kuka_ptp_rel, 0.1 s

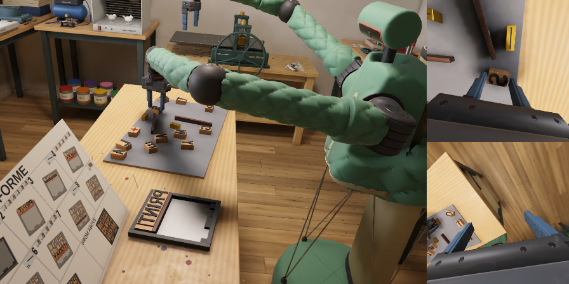R joints 124 52 -110 76 -72 101 -145, 857 -501 299, 0 0 -100, -22 -98 0, 110. L joints 102 14 -104 76 104 -82 136, 890 -73 40, 0 0 -100, 97 -24 0, 49. Torso joints 526. Base. Camera 456 1272 652, 11 -87 -48, -98 -17 8

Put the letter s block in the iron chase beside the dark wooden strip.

L: GRIP(38.1)
